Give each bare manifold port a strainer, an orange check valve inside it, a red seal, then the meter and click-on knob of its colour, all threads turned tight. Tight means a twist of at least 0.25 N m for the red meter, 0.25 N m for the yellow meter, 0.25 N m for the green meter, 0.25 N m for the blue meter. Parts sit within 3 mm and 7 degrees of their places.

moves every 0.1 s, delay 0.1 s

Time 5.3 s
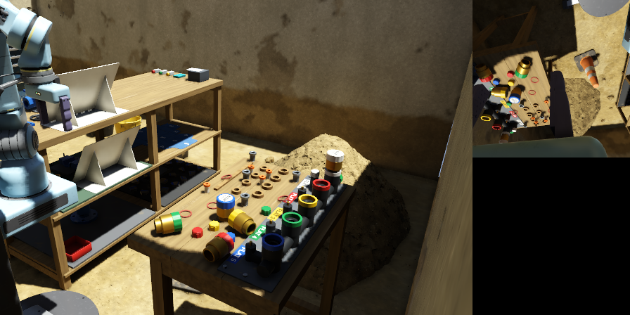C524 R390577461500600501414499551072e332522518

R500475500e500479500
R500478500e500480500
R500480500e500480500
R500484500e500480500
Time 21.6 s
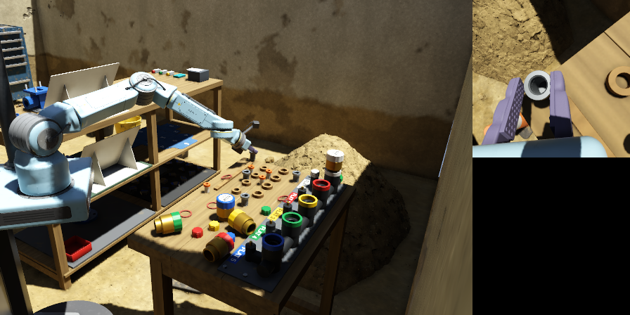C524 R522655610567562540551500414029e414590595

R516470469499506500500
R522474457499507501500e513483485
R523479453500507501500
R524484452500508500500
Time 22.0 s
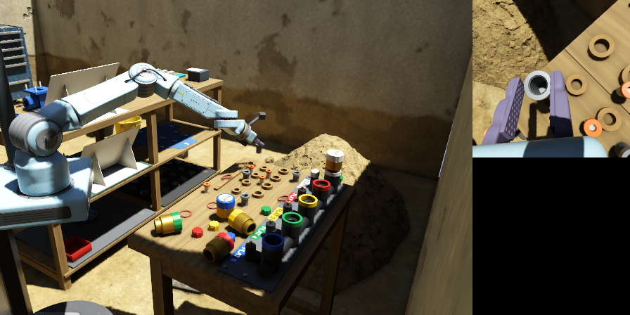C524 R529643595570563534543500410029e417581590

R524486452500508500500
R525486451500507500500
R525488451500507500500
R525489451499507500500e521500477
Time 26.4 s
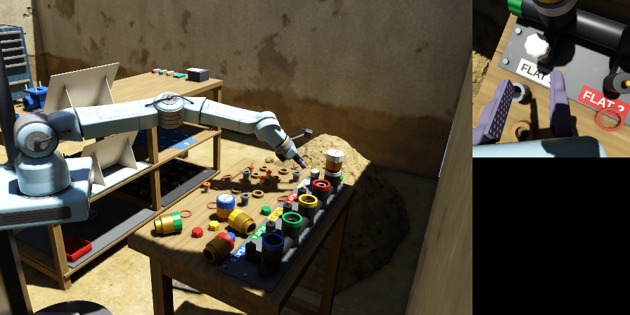C524 R561646554569573503504500400041e445597557

R491520527500500505500
R496512514
R498504505500499502500
hold
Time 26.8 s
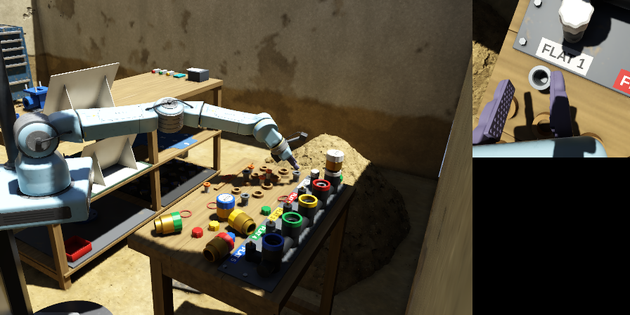C524 R558652564564576503504500400041e444603560

R500500500500500500500
hold
R500500500
R501501499
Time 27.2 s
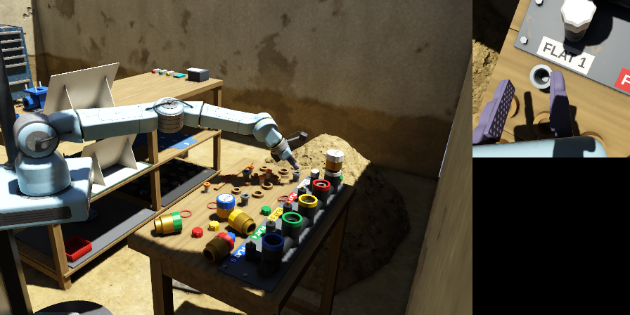C524 R558652565564577503505500400041e444603560

R504510500
R506518500
R506518499
R503511501
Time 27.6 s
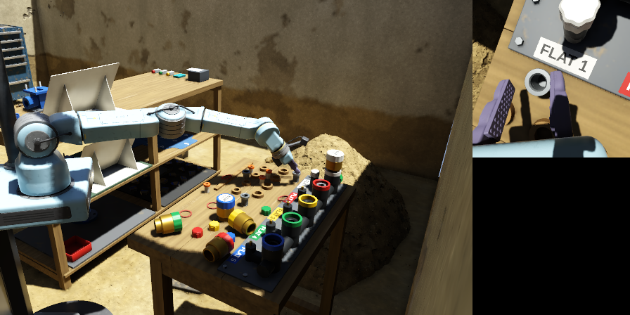C524 R560658564564577503504500400041e446607557

R501505502
R500501503
hold
hold
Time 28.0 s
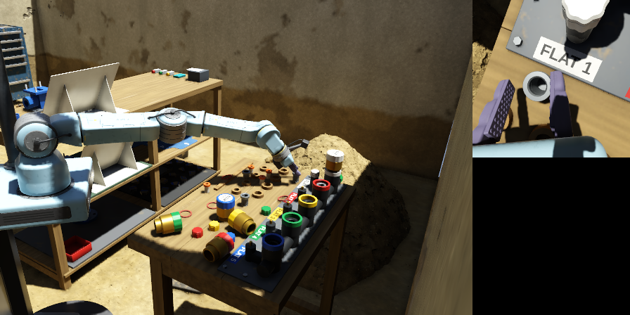C524 R560659565564577503505500400041e447610554

R500500500500500500486
hold
hold
hold
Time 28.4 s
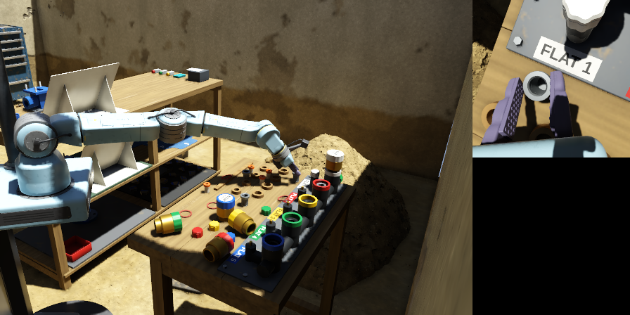C524 R560659565564577503504500400030e447610554

hold
R500500500500500500496
hold
hold
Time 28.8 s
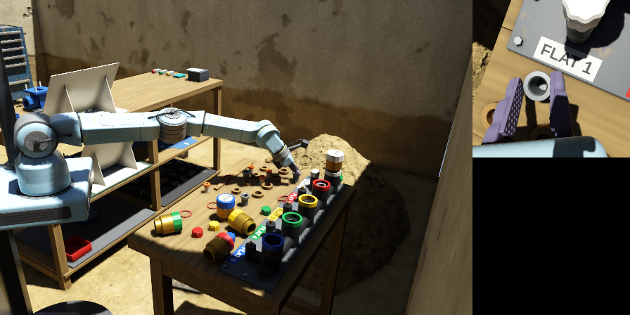C524 R560659565564577503504500400030e447610554

R500489500
R500476497
R498469483
R497470466
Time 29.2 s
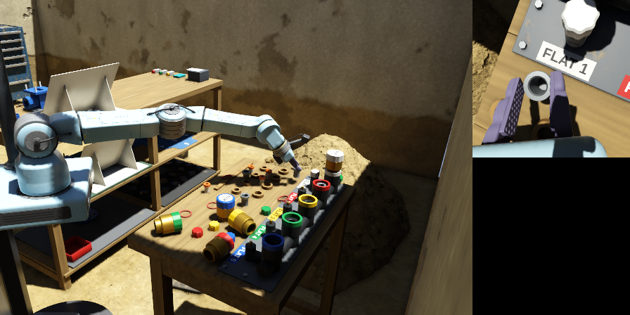C524 R560653564564577503505500400030e446606555

R495475456
R495479451e496474500
R495483450
R495484450
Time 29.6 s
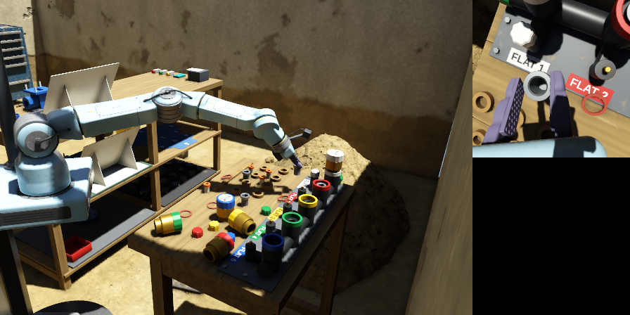C524 R557642544564577503505500400030e444593558

R495486449
R495487448
R496488448499500500500
R497488448
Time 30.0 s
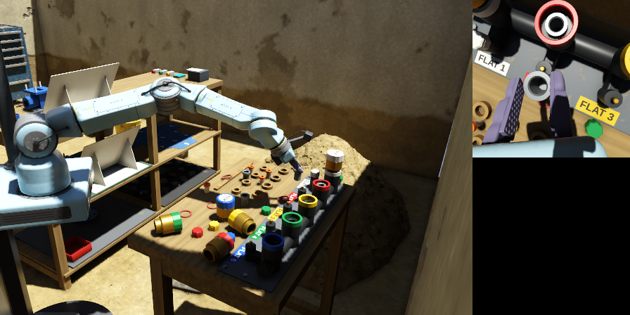C524 R554636522564577503505500400030e445584551

R497490447
R498493448
R502498455
R505502465
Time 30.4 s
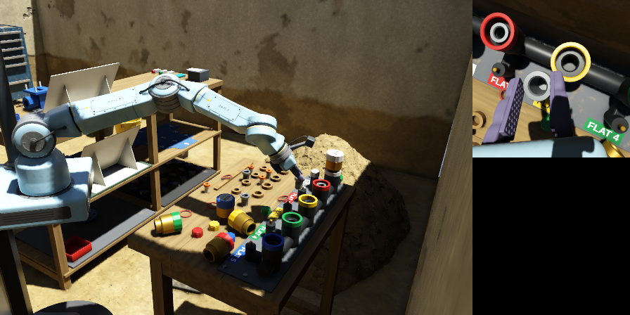C524 R552632500564577503505499400030e448578539

R504503481
R501500494
hold
hold
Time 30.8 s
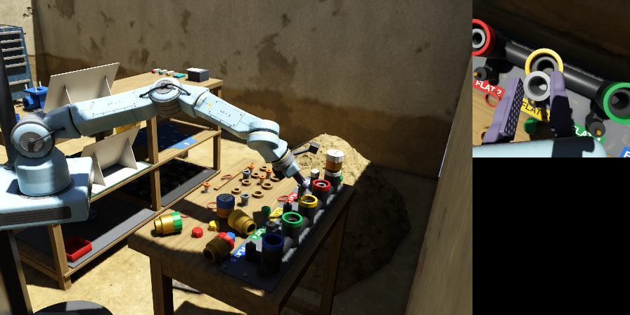C524 R552633493564577503505500400030e450580532

R508503501
R516506503
R514511503
R507513502500499500500
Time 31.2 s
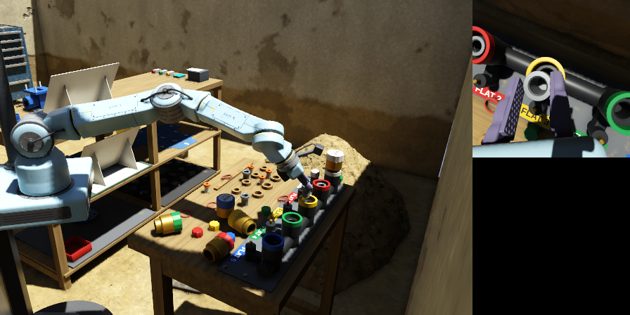C524 R557635493564577503505500400030e451583529

R502515501
R501517500
R500515500
R500510500
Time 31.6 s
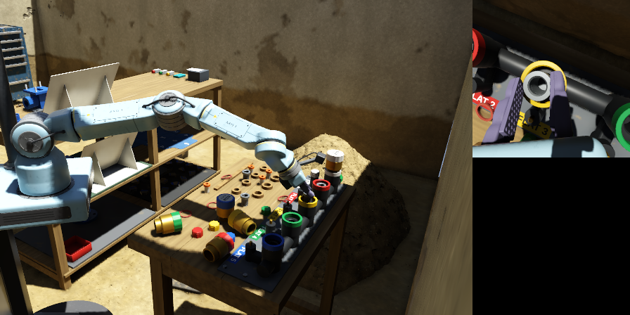C524 R558642494564577503506500400030e452588527

R500505500
hold
hold
hold
R500500500500500500510
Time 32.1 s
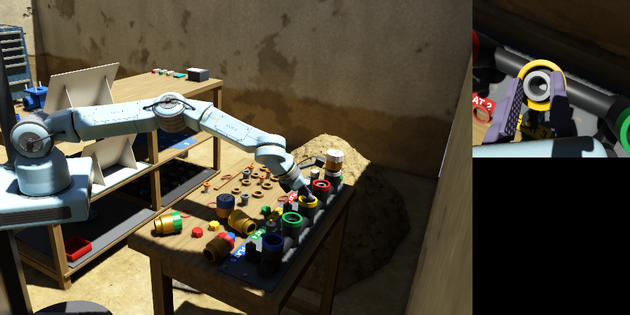C524 R558644494564577503506500400029e453590527

R500500500500500500509
hold
hold
R500494499
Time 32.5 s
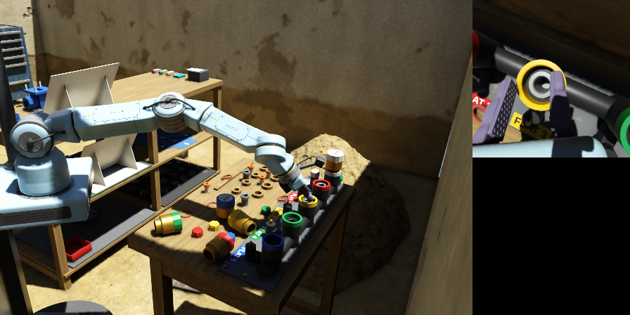C524 R558644494564577503506500400039e453590527

R500483498
R493477506
R482480522500500501500e489477532
R474488538500499502500e483477546
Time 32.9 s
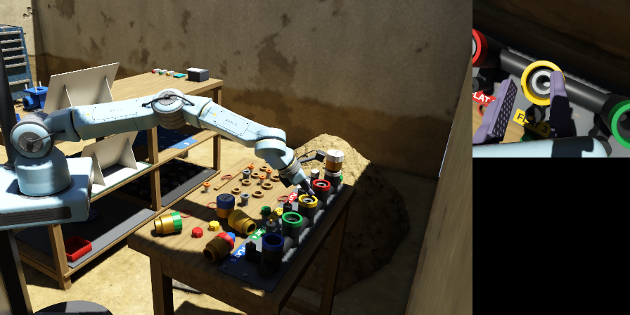C524 R557638494564577503505500400038e452585529

R470497542499499503500
R468503542499499503500
R468505542500499503500
R469507543
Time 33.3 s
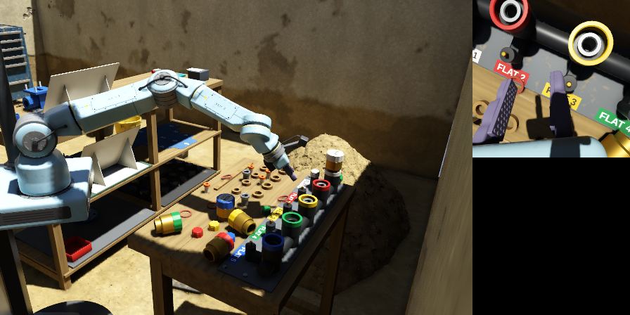C524 R545635512561579504507499400039e444576549

R469509542500499502500
R469511542499499503500e475495537
R470510542499499503500e475498535
R470512542500499503500e474498532
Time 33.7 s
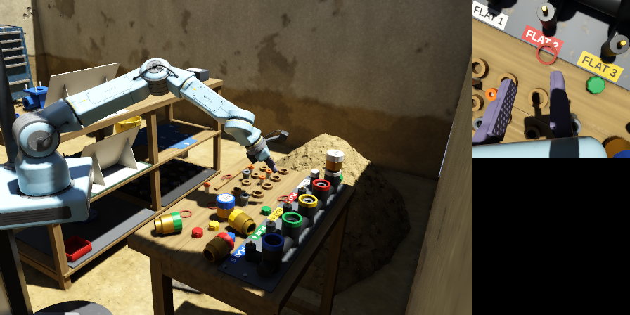C524 R532639531559581505509499400039e434571566

R470513542e473499531
R470514541500499502500e474501529
R471516541500499503500
R475518536500499503500
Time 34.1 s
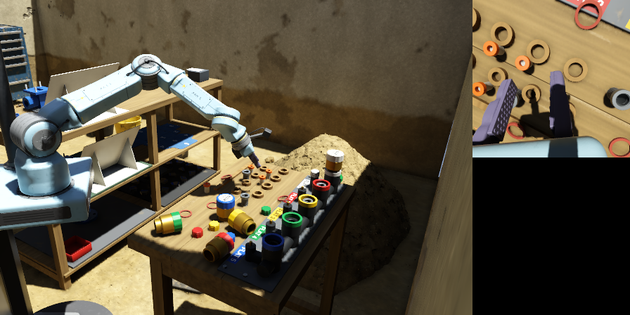C524 R520644550556583506510500401039e423571580

R480521530500499503500
R488517520
R495508509
hold
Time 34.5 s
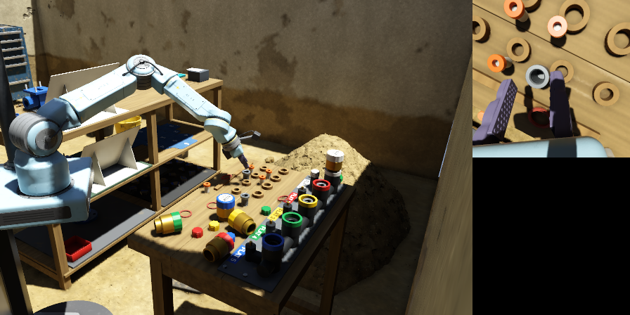C524 R512652563553585506511500401039e416573588

hold
hold
R503510500
R505518500
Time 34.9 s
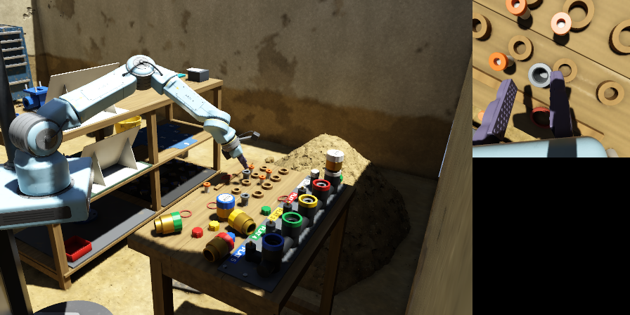C524 R512653563553585506511500401039e416574588

R505518500
R503510500
R501505501
R500502503
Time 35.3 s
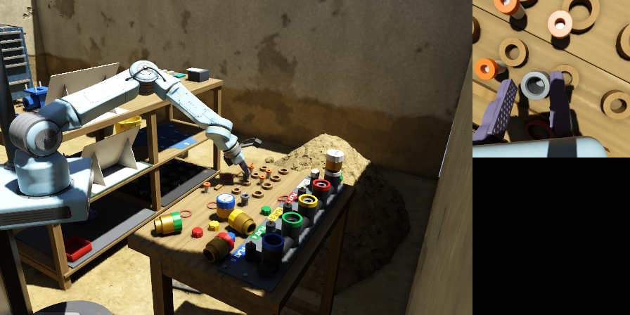C524 R513659563553585506511500401039e419578588

hold
hold
R500500500499500500489
hold
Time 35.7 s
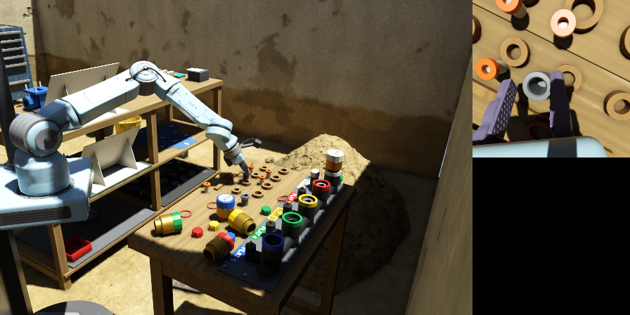C524 R513659564553585506511500401039e418579588

R500500500500500500500
hold
hold
R500499500500500500496
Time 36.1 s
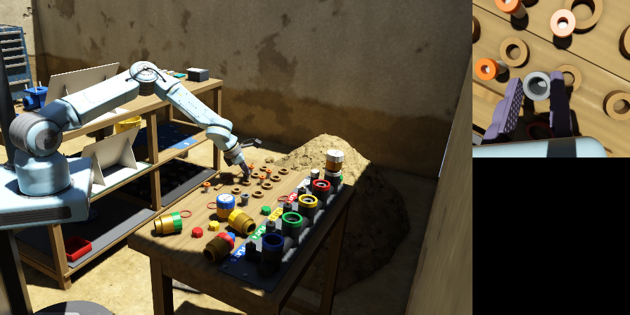C524 R513659564553585506511500401030e418579588

hold
R500500500
hold
R500498500
R500488500e497496501
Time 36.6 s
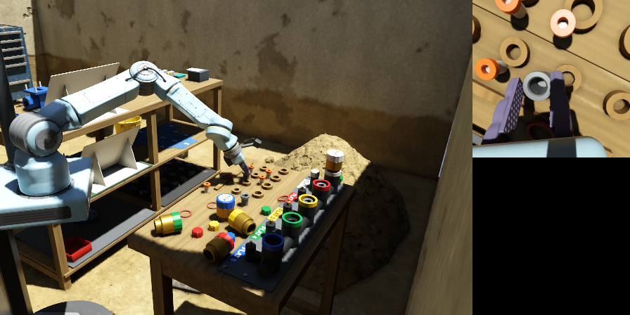C524 R513659564553585506511500401030e418579588

R500477497
R504471483
R508469466500501500500
R511474454
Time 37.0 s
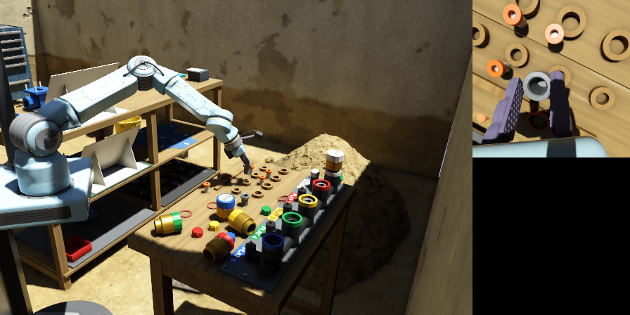C524 R514649559553585506511500401030e418574587

R512480450
R513484448500501500500e521491473
R513486447e521493472
R514486447500501500500e522495470
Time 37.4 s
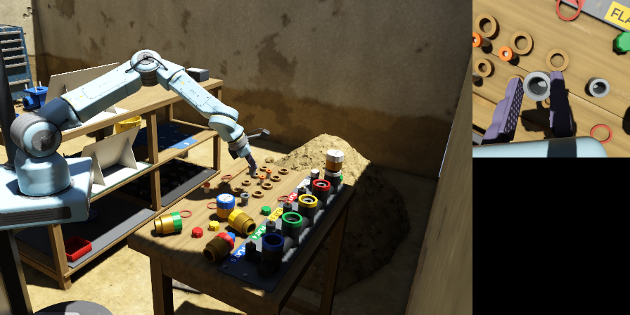C524 R518641537553585505510500400030e425567575

R514487447500501500500
R514490447500501500500
R514491447500501500500
R514491447499501500500
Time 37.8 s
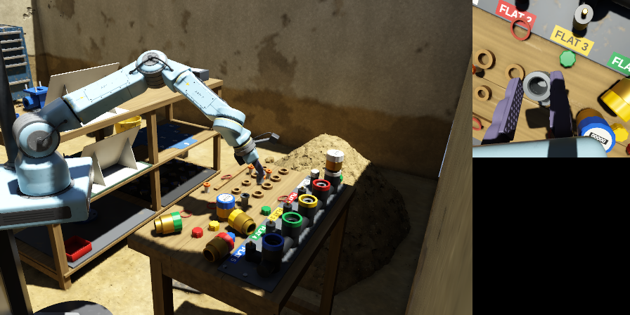C524 R523636514553585504508500400030e434565561

R514491448499501500500
R515493447500501500500e519507461
R516494446
R517496448500501500500
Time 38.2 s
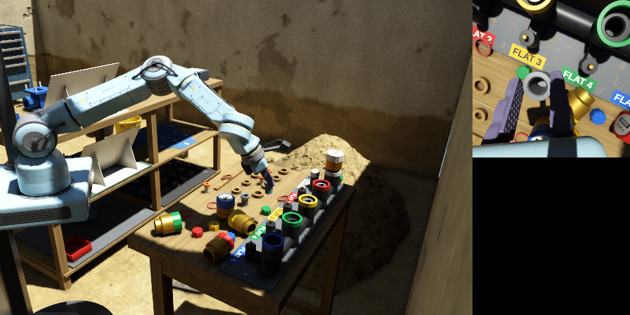C524 R529632490552585503507500400030e442566543

R518497450
R518503457500501500500
R517507468
R511505483
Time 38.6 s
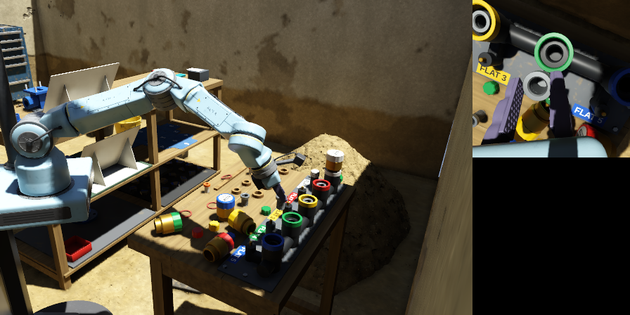C524 R536632470552585503506500400030e448571524

hold
hold
R500500501
R502501500
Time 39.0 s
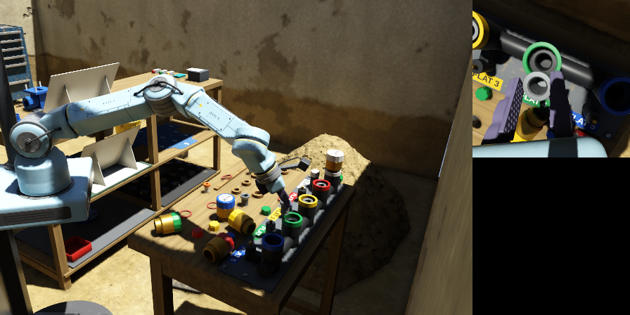C524 R537633467552585503506500400030e450574518

R509503503
R515507505
R514511504
R508513501
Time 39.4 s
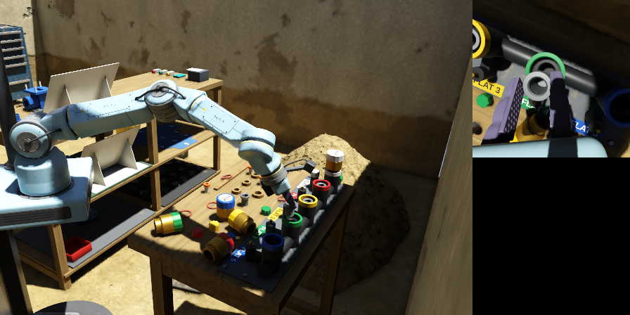C524 R542635468552585503506500400030e451578516

R503515500
R501516500
R499514500
R499511500
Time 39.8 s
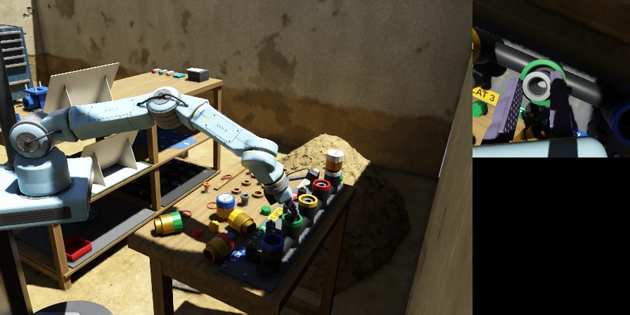C524 R543642468552585503505500400030e452582515

hold
R500501501500500500500
hold
hold
R500500501500500500510
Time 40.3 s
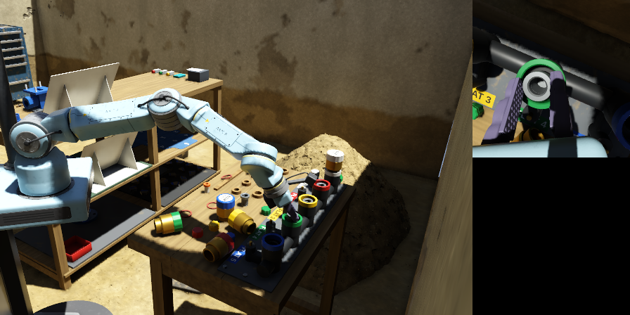C524 R543644468552585502505499400030e452584515

R500500501500500500509
R500500500
hold
R500498500
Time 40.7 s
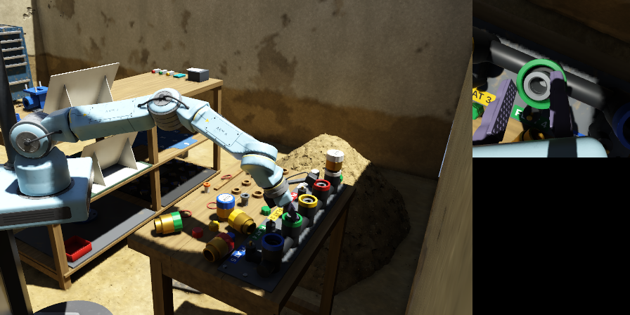C524 R543644468552585502505499400039e452584516

R500489498
R498479500
R488479514
R477485531e488474543
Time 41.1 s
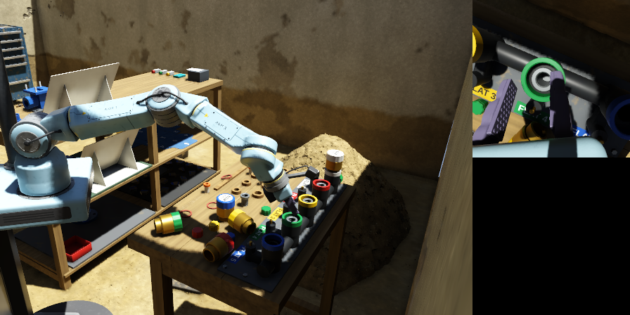C524 R542638468552585502505499400039e452581516

R471493541e485476552
R469501541
R469506541
R469507543
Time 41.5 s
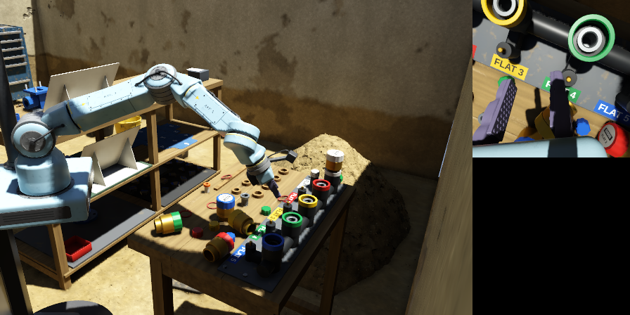C524 R530636486553585502505499400039e446570536

R469508542501500500500
R469510542e477491540
R470512542
R471514541
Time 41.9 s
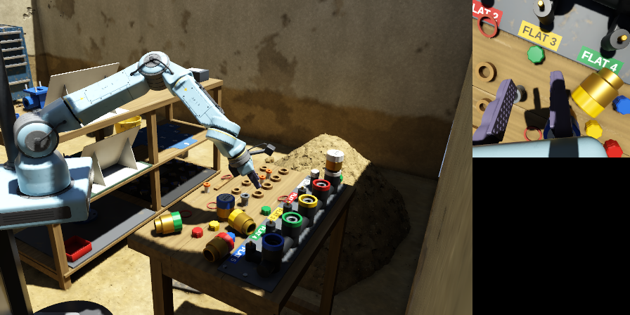C524 R517640505553585503506500400039e437564554

R476515534
R483516526
R491512515
hold
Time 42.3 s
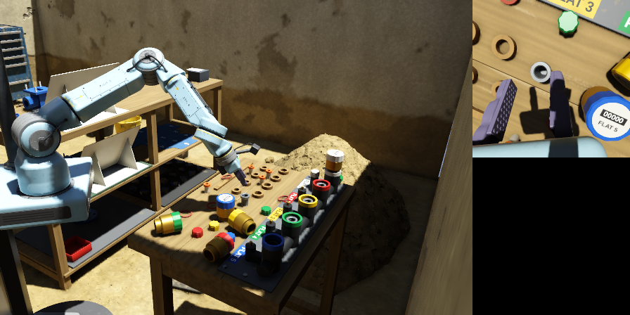C524 R509646519553585503506500400039e430564567

hold
hold
R503510500
R505521499e509518500
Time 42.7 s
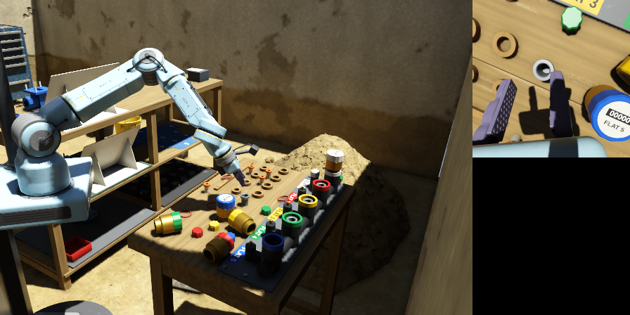C524 R509647520553585503506500400039e429564568

R506526499e511522500
R505524500e509519500
R504517500e507514499
R503511500
